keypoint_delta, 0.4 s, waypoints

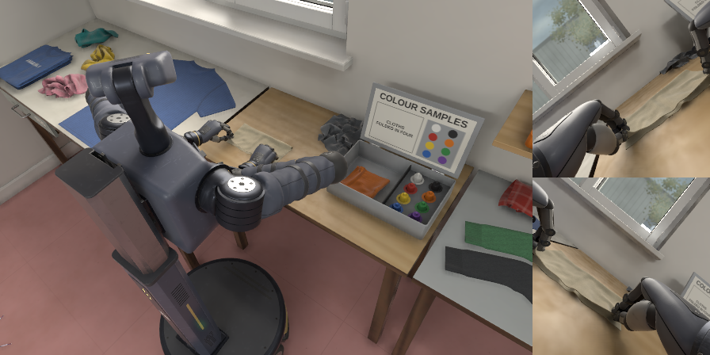R -99 983 965, 32 80 51, 42 -60 68, 0, tips 15 42 125, 23 47 124, 5 46 124, -10 43 56, -22 42 51. L -262 984 1101, 44 80 40, -59 60 -54, 0, tips 17 -49 121, 24 -56 125, 7 -48 122, -10 -43 56, -22 -42 51. Base. Camera 1006, -8 75 66, 99 11 0

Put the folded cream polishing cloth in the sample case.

R501499500492508488496504496t500492499i500512501m501514501r500498508l501498506 L500499499486510489498502499t498521503i499490500m500482503r500503509l501503506 B500500500
